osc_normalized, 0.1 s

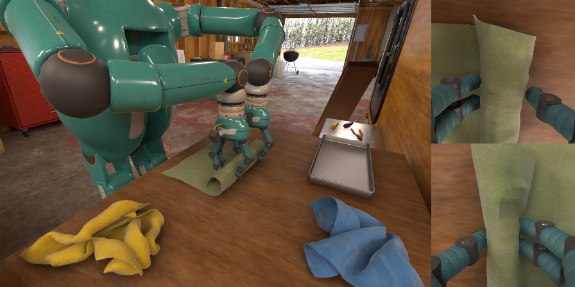R 423 -43 829, 6 0 -100, -100 -1 -6, 23, tips 0 -21 145, 12 20 146, -12 18 146. L 425 77 829, 2 0 -100, 100 1 2, 44, tips 0 32 146, 12 -30 147, -12 -30 147. Base. Camera 655 -511 1138, -47 78 -41, 85 53 3

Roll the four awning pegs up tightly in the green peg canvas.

[0.000, 0.000, 0.000, 0.000, 0.000, 0.000, 0.86, 0.000, 0.000, 0.000, 0.000, 0.000, 0.000, 0.000, 0.000, 0.000, 0.006, 0.000, 0.015, -0.003, 0.071, 0.000, 0.21, 0.000, 0.012, -0.001, 0.000, -0.011, -0.001, 0.000, -0.012, -0.001, 0.000, 0.000, 0.000]
